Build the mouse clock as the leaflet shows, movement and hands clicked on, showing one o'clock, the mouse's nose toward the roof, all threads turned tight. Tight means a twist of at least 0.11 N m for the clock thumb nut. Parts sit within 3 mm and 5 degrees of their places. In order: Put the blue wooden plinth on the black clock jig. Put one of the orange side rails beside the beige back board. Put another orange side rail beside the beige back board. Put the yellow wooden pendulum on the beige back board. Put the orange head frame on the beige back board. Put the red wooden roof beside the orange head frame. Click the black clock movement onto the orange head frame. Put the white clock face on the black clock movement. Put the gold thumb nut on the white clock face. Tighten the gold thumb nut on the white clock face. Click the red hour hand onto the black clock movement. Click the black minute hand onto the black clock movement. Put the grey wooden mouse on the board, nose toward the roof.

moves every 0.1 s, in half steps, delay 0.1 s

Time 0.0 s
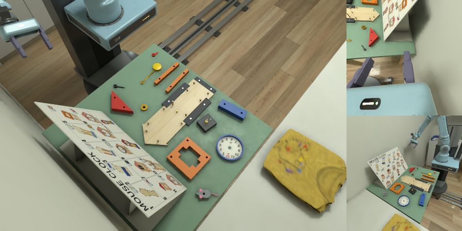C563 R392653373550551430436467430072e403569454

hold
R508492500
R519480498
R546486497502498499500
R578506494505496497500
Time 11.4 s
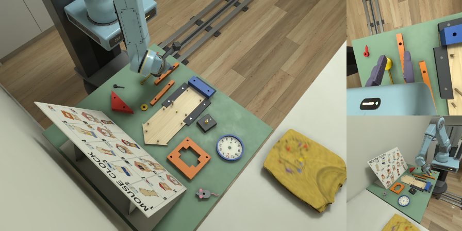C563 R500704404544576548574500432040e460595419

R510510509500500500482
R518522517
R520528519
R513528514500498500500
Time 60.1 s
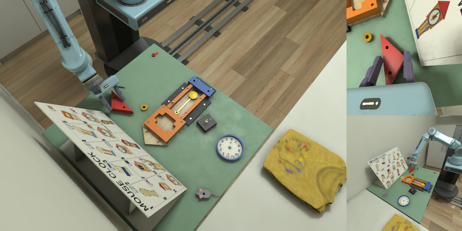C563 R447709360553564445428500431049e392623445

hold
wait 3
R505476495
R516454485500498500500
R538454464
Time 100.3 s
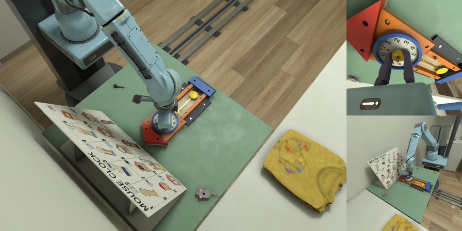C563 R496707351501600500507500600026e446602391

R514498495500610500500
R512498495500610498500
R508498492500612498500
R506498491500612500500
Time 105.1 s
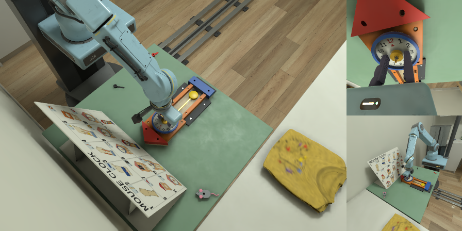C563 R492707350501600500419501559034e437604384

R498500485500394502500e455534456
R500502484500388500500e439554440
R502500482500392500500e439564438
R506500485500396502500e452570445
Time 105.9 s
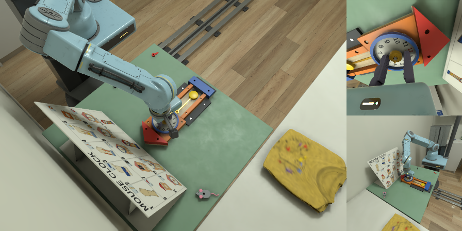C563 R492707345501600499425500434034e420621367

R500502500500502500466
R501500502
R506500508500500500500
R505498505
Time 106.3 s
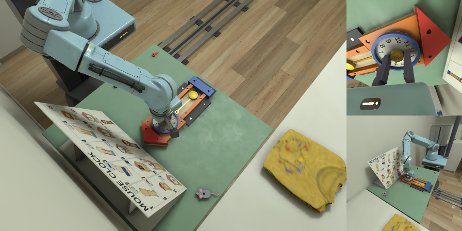C563 R493707345501600500425501434027e420621368

hold
R501500506500528500500e512482511
R498500510500570500500e531454532
R497500514502598499500e549436551
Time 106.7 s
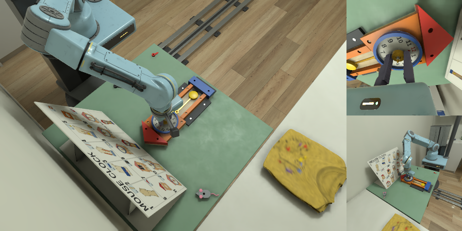C563 R493707346501600499420500440025e421620369

R498500516502606499500e561434562
R501500515500610498500e558446558
R504498516500608498500
R507498514500608498500
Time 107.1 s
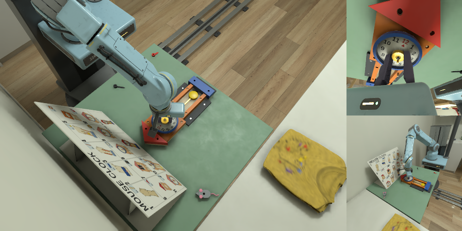C563 R492707348501600500401501512025e433607380

R509498513500608498500
R512498511500612498500
R514498510500612498500
R515498508499614498500
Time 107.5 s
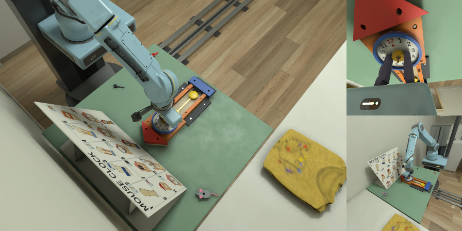C563 R493707350500600500441500581025e439604386

R515498506500612498500
R516498504500612498500
R515498499500612498500
R515498498500612498500
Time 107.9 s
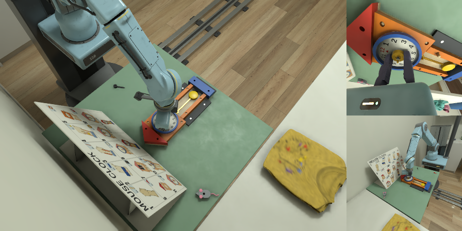C563 R496707351501600500521500598025e447602391

R512498495500612500500
R510498494502610499500
R508498492500612498500
R506498491500612498500
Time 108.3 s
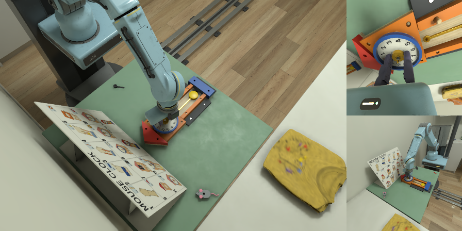C563 R498707349501600500591500541025e456604398

R504498491500612498500
R500498490502612499500
R498498491502612499500
R496498493500610498500
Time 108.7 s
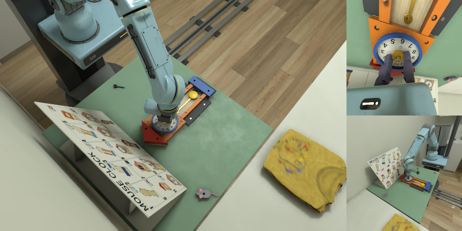C563 R498707347500600499595499469025e461605401

R493498494500610498500
R493500496502612499500
R492500500502610499500
R489500501502614500500
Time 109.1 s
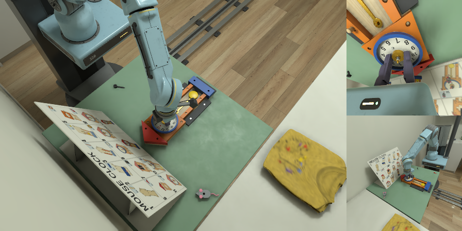C563 R497707345501600499542499409025e467608406

R490500506502612500500
R492500506502588499500
R498500508502546499500
hold
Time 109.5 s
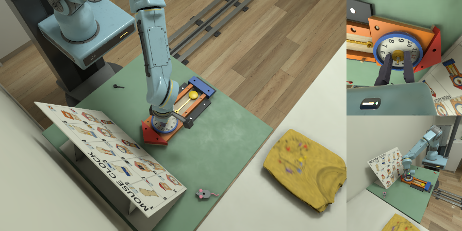C563 R494707344501600499465499406025e474611411

R503500505502502499500
hold
hold
R500500500502498500510
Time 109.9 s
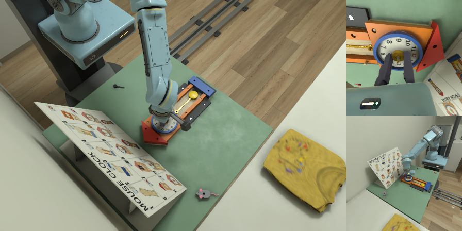C563 R494707345501600499459499409025e474611411

R497500495502492500508
R501500494500456498500
R507500496500418500500
R513500499500400500500
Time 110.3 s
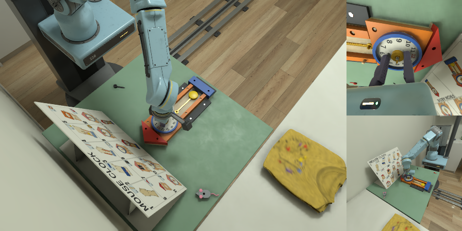C563 R494707344501600499472500404034e473611410

R514500501500398500500
R514500503500398500500
R513498505498398500500
R512500509500398500500
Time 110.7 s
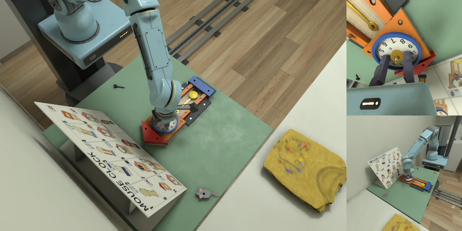C563 R497707344501600500546499411034e467609405

R509500513500396502500
R507500512500398502500
R503498513498406500500
R500500508500440500500
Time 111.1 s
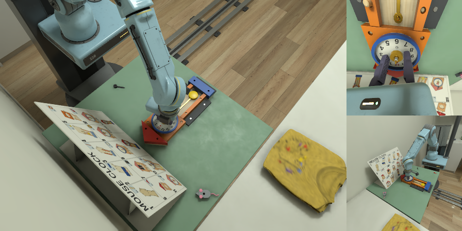C563 R499707346500600500595499469034e462606401

hold
R502500500500498500500
R500500500
hold
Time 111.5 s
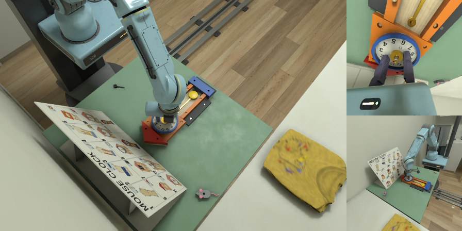C563 R499707348501600500600499495034e460605400

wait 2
R496500501500500500467
R494500501
hold
R498500500500508500500
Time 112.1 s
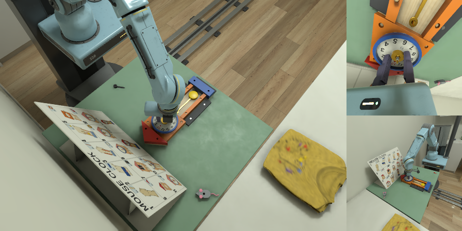C563 R499707348501600500600499495026e460605400

R499500496500544500500
R498502491500584500500
R497502489500604500500
R494502490500600500500
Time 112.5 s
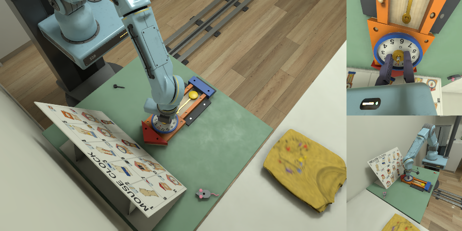C563 R498707347501600500593499464024e462606402

R495502495500560500500
hold
R500500500500504500500
hold
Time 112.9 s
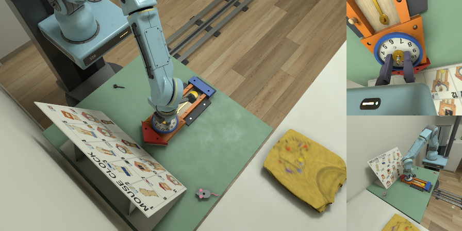C563 R497707345500600499566499425024e466607404

R500500500500506498500
R498500500500524498500
R496502499500542500500
R498502500500532500500
